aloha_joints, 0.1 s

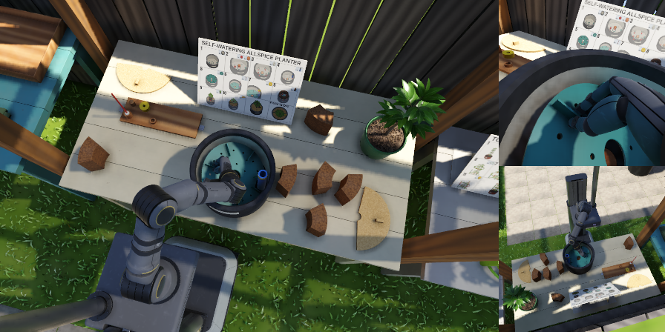R joints 1 41 -32 113 96 57 -88, 488 -71 146, -1 53 -85, 100 -2 -3, 0, tips 12 32 104, 16 42 105, 4 42 105. Torso joints 579. Base. Camera 166 -284 1395, 27 7 -96, 24 -97 0
[0.014, 0.721, -0.553, 1.972, 1.680, 0.986, -1.536, 0.00, 0.012, 0.032, 0.104, 0.016, 0.042, 0.105, 0.004, 0.042, 0.105, 0.579, 0.000, 0.000, 0.000]

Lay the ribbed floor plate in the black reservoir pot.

[0.012, 0.775, -0.531, 1.945, 1.686, 0.971, -1.527, 0.00, 0.015, 0.047, 0.098, 0.017, 0.034, 0.102, 0.004, 0.037, 0.102, 0.579, 0.000, 0.000, 0.000]
